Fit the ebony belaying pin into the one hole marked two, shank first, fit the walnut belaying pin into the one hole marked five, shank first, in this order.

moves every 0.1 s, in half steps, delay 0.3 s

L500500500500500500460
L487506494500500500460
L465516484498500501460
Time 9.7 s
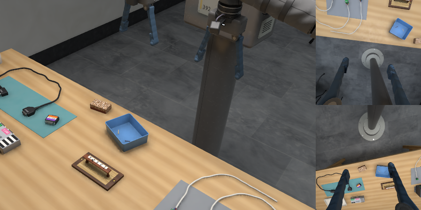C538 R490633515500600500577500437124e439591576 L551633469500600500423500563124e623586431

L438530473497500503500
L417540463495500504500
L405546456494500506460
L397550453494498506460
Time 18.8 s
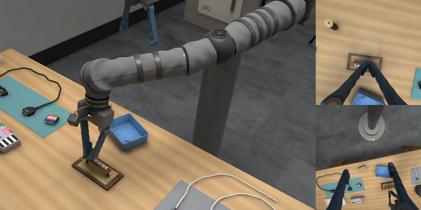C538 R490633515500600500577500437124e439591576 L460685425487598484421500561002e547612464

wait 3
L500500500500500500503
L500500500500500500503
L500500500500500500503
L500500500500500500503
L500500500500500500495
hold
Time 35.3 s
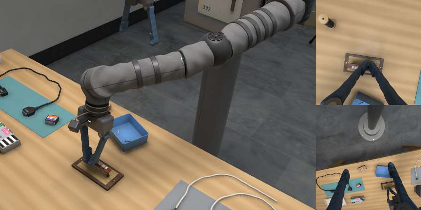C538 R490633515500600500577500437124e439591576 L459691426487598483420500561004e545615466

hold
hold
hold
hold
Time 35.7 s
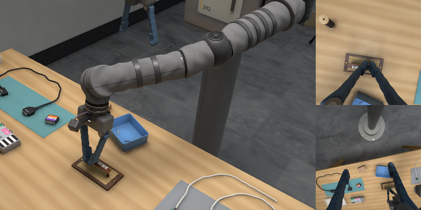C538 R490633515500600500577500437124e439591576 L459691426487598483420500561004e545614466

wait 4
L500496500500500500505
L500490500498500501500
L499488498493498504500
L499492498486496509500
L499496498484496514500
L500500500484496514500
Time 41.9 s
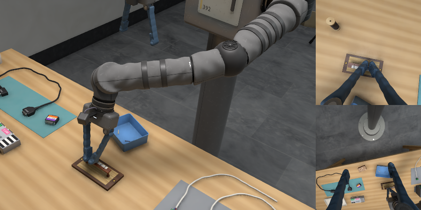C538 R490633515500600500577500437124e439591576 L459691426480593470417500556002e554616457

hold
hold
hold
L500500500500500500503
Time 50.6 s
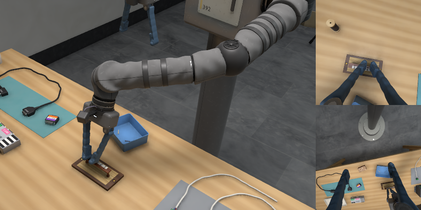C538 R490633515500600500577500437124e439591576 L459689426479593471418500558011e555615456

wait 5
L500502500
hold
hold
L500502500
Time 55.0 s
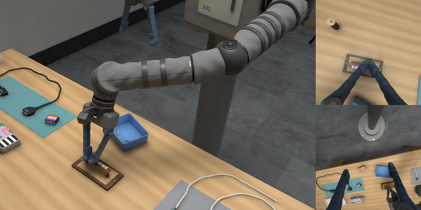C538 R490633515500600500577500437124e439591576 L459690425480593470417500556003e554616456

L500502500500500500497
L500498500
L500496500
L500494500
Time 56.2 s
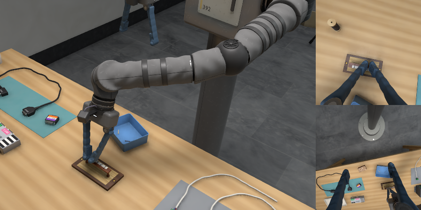C538 R490633515500600500577500437124e439591576 L459689426480593470417500556004e555615456

L500504500
L500506500
L500508500
L500506500
L500504500
L500504500
hold
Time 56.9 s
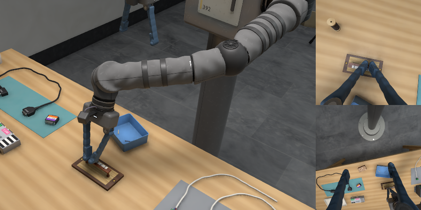C538 R490633515500600500577500437124e439591576 L459690426480593470417500556004e554616456

hold
L500502500
hold
L500504500
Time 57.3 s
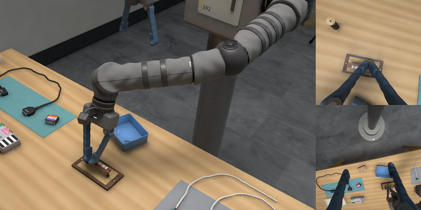C538 R490633515500600500577500437124e439591576 L459691426480593470417500556004e554616456

hold
hold
L500506500
L500508500500500500495
L500510500
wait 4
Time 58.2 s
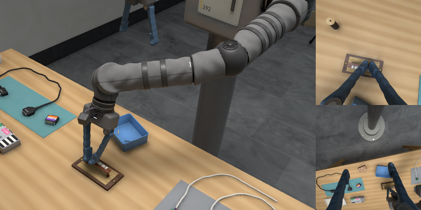C538 R490632515500600500577500437124e439591576 L459691426479593470417500556004e554616456

hold
L502504499
L502500499
L502496499
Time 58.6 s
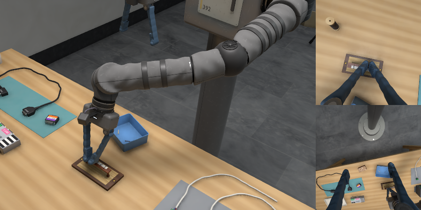C538 R490632515500600500577500437124e439591576 L459691426479593470417500556002e554616456

L500494500
L500492500
L500492500
L500492500
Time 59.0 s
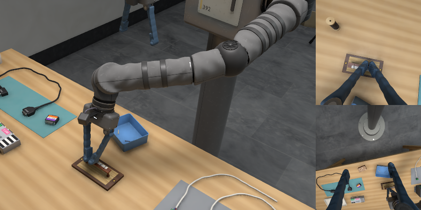C538 R490633515500600500577500437124e439591576 L460691426479593470417500556002e555616456

L500494500
hold
hold
hold
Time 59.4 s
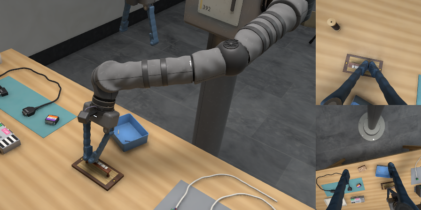C538 R490633515500600500577500437124e439591576 L460689426479593470417500556002e555615456

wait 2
L500498500
L500496500
L500494500
L500494500
L500494500
L500494500
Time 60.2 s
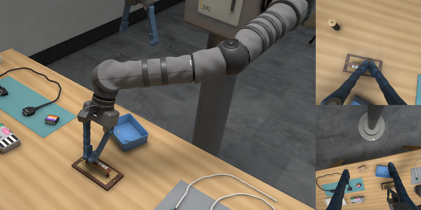C538 R490633515500600500577500437124e439591576 L460689426479593470417500556002e555615456

L500492500
L502490499
L503490497
L508490493
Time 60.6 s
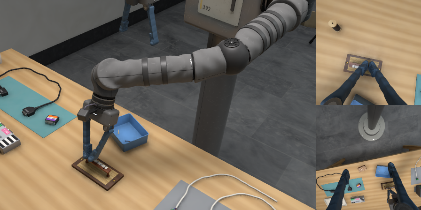C538 R490633515500600500577500437124e439591576 L459688426479593470417500556002e555614456

L515492488
L523494486
L526498483
L524502483
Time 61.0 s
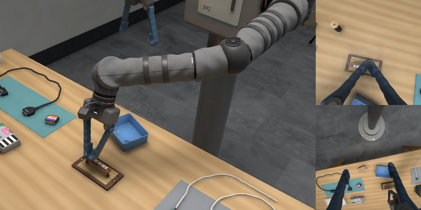C538 R490633515500600500577500437124e439591576 L460686425480593470417500556002e555613455

L518506485
L511508490
hold
hold
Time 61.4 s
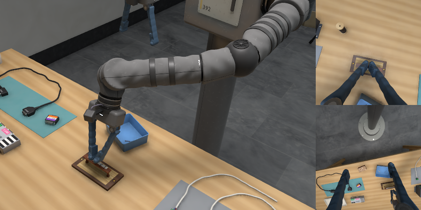C538 R490633515500600500577500437124e439591576 L464686422479593470417500556002e560612451

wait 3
L500502500
L500504500
hold
L500504500
hold
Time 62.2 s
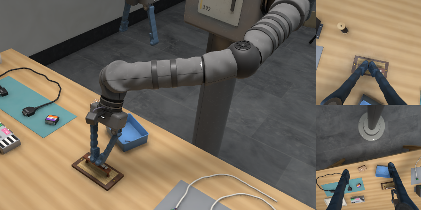C538 R490633515500600500577500437124e439591576 L466687421480593470417500556002e561613450

L501504502
hold
hold
hold
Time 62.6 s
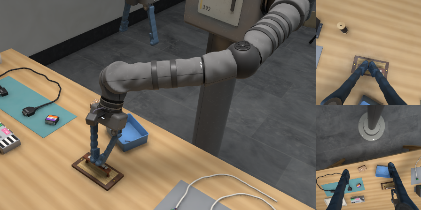C538 R490633515500600500577500437124e439591576 L466687421480593470417500556002e561613450

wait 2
L499500498500502500500
L499500498500504500500
L500500500500506500500
hold
L500500500500504500500
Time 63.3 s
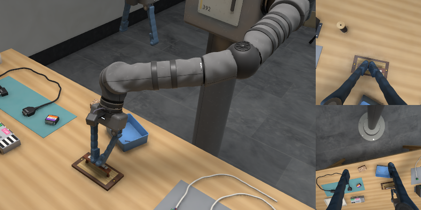C538 R490633515500600500577500437124e439591576 L466688421479593470417500556002e561614450

L500500500500504500500
hold
hold
hold
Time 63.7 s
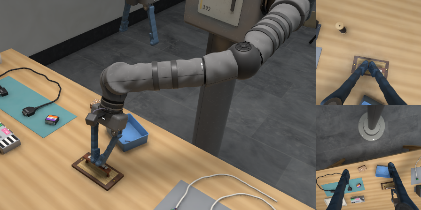C538 R490633515500600500577500437124e439591576 L466688421479593471419500559002e561614450

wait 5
L499500498
hold
hold
hold
hold
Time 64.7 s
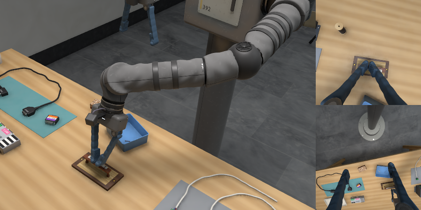C538 R490633515500600500577500437124e439591576 L466688421478593471420500560002e562614450

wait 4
L500500500500498500500
hold
L500500500500496500500
hold
hold
L500502500
hold
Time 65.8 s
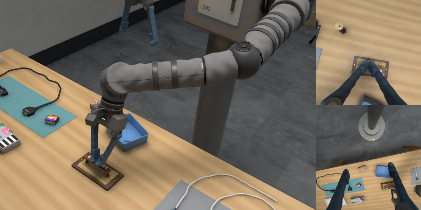C538 R490633515500600500577500437124e439591576 L466688421479593471419500559002e561614450

L500504500
hold
hold
hold
hold
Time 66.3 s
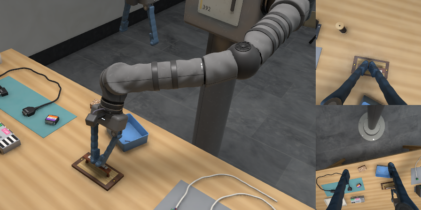C538 R490633515500600500577500437124e439591576 L466688421479593471419500558002e561614450

L500502500
hold
L500504500
hold
L500504500
hold
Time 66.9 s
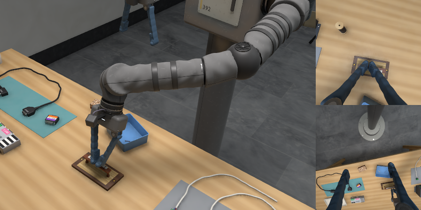C538 R490633515500600500577500437124e439591576 L466688421479593471419500558002e561614450

hold
hold
L500502500
L500504500
L500506500
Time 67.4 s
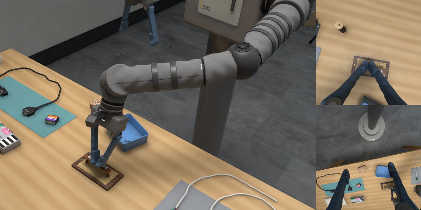C538 R490633515500600500577500437124e439591576 L465689421479593471419500558002e561614450

L500506500
L500506500
L500506500
L500506500
L500506500
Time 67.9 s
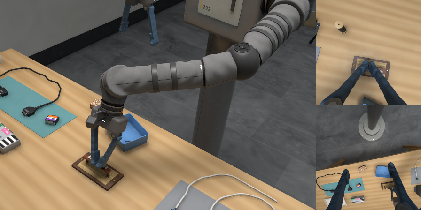C538 R490633515500600500577500437124e439591576 L465690421479593471419500558002e561615450

hold
L500504500500500500510
L500502500500500500507
hold
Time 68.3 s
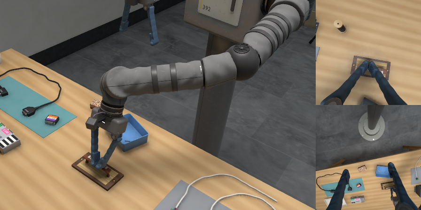C538 R490633515500600500577500437124e439591576 L466691421479593471419500558002e561615451

hold
hold
hold
L503504497
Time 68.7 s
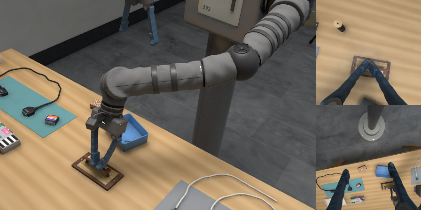C538 R490633515500600500577500437124e439591576 L465691421479593471419500558011e561615451

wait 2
L503498497
L503492497
L501484497
L498474501
L500472500
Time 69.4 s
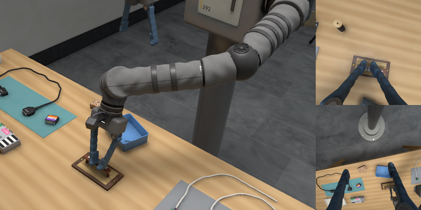C538 R490633515500600500577500437124e439591576 L466691421479593471419500558013e561615451

L500472500
L500482500
hold
hold
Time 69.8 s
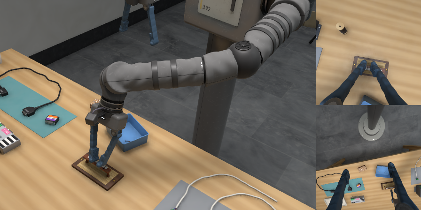C538 R490633515500600500577500437124e439591576 L466687421479593471419500558013e561613450

hold
Re499486504
Re500462513
Re503438520
Re507424525
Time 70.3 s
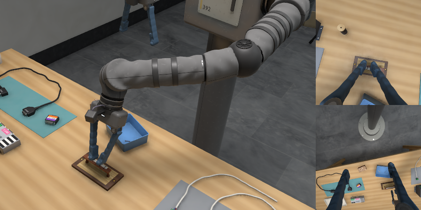C538 R490633515500600500577500437124e439591576 L465685421479593471419500558013e561612449

Re509418526
Re515416525
Re519414523
Re524412521
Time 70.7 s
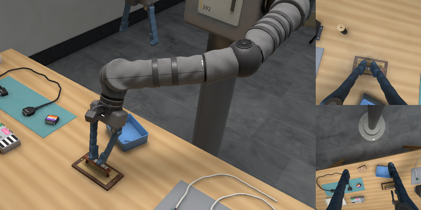C538 R490633515500600500577500437124e439582579 L465685421479593471419500558013e561612449

Re530412519
Re536412517
Re541412515
Re549412513
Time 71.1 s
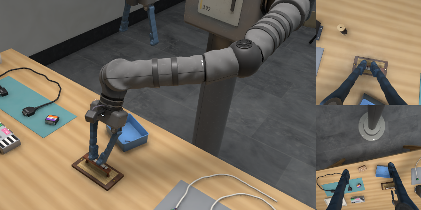C538 R490633515500600500577500437124e442567583 L465685421479593471419500558013e561612449

Re554412509
Re560414507 L500498500500500500494
R502504495503510497500 L506500506504488501500
R508514487506524492500 L513500519510472503500
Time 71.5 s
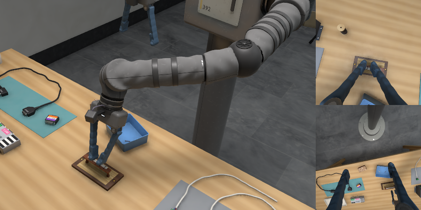C538 R490633515500600500577500437124e449551586 L465685421479593471419500558013e561612449

R513526476510540486500 L521504531516452505500
R519534470514554480500 L529506541523436507500
R524536466516562478500 L535506547528426507500
R525540462515566476500e485542456 L536506549530422507500e518518492
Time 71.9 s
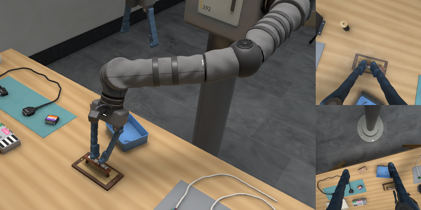C538 R491634513503600502572499430124e457541585 L467685423481594472413497550012e562612449

R525540462511566475500e481544469 L536506551527420505500
R524540460507564472500e475550481 L536506551526418502500
R524538460505564471500 L536506551523418500500
R524538460505566471500 L535504552523418499500
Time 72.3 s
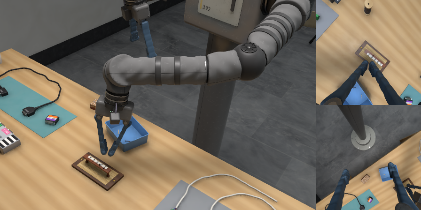C538 R495641507519598508540499408124e454547576 L473686431487597480401488506004e564613448

R524538458501566472500 L536506549522418497500
R524538458497566472500 L533506546522418497500
R524538458492566471500 L527506537516418497500
R522538459490566472500e472544529 L520504527512416498500
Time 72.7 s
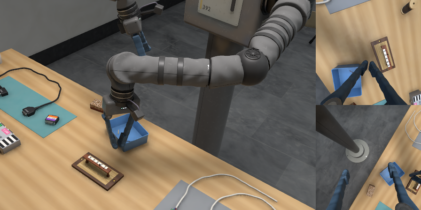C538 R499648500537593500501500400124e450556573 L479687440494599490411490455004e566616447

R521538457487566473500 L513506519508416497500
R521538455483566476500 L509504514506416498500
R521536457481564477500e499500504 L508506512504426499500e501508502
R519536457480562479500e523462475 L507504508504438499500e503498497
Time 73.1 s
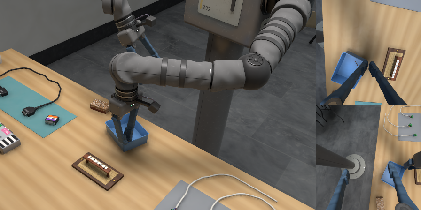C538 R503655492548585480461500408124e444566577 L484688447498600498445497416004e568620447

R517528464482552483500 L506502504502456499500e502490495
R513518476485538488500
R509510484490526489500e541452454
R504508488493522492500e523480469
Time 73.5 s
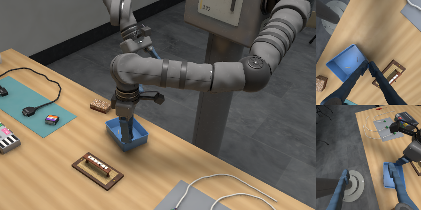C538 R507662484546575453428499430124e444566577 L485689448500600500486500401004e569622447

R502512487494520494500e513496476
R501512489494520496500e511500477
R502512489494518496500e509506476
R506516481491528492500e508518468
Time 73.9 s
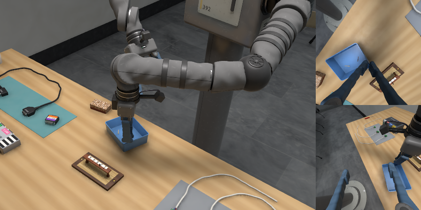C538 R508664481541569440417501444124e451558569 L486689449500600500493500400004e569621446

R511526471485544486500
R514536461482556483500
R515540457479560482500e493610437
R514544453485548486500e483630455
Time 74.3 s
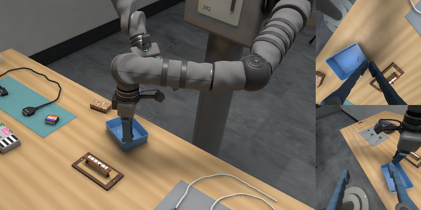C538 R509666478535564432410502456124e453559564 L486688449500600500492500400004e569621446

R512552449491528492500e481630475
R508554444e487616486
R510556442497502499500e492606490
R510552448e496594493
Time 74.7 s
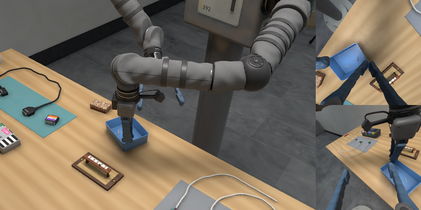C538 R512674470516554418401508486124e452575554 L486689449500600500492500400004e569621446

R510544454e501574491
R506530468
hold
hold
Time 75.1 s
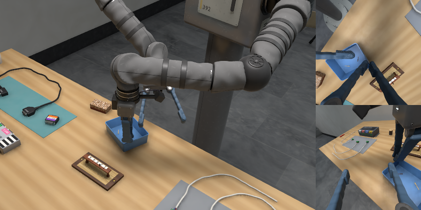C538 R513683460514553417401509489124e450594551 L486689449500600500492500400004e569621446

hold
hold
hold
hold
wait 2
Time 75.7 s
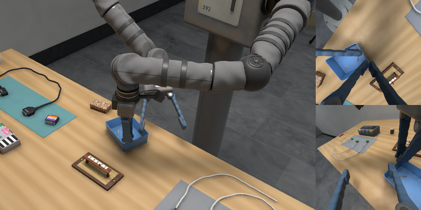C538 R514686457515553416401509488124e451599550 L486689449500600500492500400004e569621446

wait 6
R485504501
R471508501
R457516504e479518532
R455522505498500501500e476532542
R463530504e481540536
R477534501e491538522
R490534501e497532510
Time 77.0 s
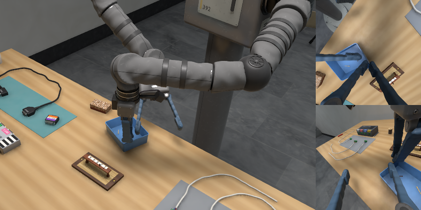C538 R510687458515553416401509488124e449600553 L486689449500600500492500400004e569621446

R494528502e501526504
R496516501e501514502
Re501506502
hold
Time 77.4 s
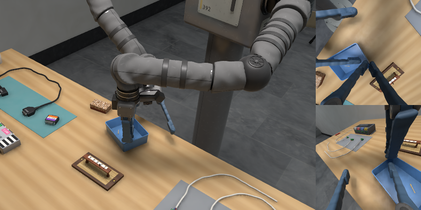C538 R505693458514552416401509488124e447607558 L486689449500600500492500400004e569621446

hold
hold
hold
hold
R499502498
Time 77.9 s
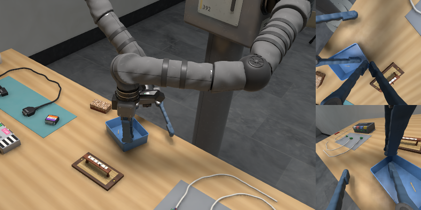C538 R504695458514552416401509488124e447609558 L486689449500600500492500400004e569621446

R499504498
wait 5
R500502500
hold
R500504500
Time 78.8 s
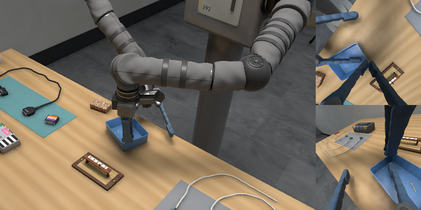C538 R504695458514552416401509488124e447609558 L486689449500600500492500400004e569621446

R500504500
hold
R500504500
hold
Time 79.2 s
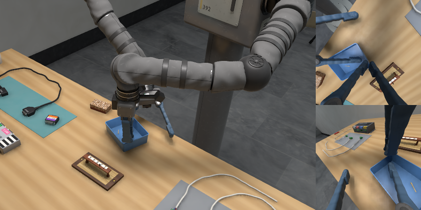C538 R504696458514552416401508488124e447610558 L486689449500600500492500400004e569621446

hold
hold
hold
R503504501
